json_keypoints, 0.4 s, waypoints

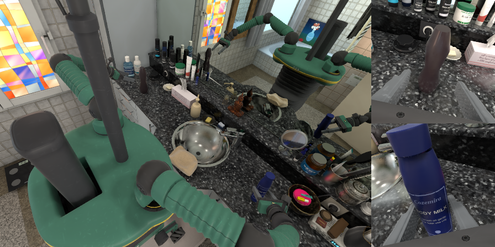R 508 -421 922, 59 59 -55, 71 -71 0, 52. L 403 696 982, 84 0 -54, 0 -100 0, 81. Base. Camera -69 -439 1743, 49 50 -72, 77 -63 9
{"right": {"points": [437.9, -492.6, 988.2, 483.0, -396.1, 922.3, 533.8, -446.6, 922.1]}, "left": {"points": [301.5, 695.8, 1046.2, 402.9, 645.4, 981.7, 402.8, 746.7, 981.9]}, "base": [0.0, 0.0, 0.000]}

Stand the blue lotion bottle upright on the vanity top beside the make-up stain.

{"right": {"points": [433.1, -491.1, 964.1, 485.8, -390.8, 912.5, 533.0, -437.5, 912.6]}, "left": {"points": [301.6, 696.0, 1046.0, 402.9, 645.6, 981.5, 402.8, 746.8, 981.7]}, "base": [0.1, 0.0, 0.000]}
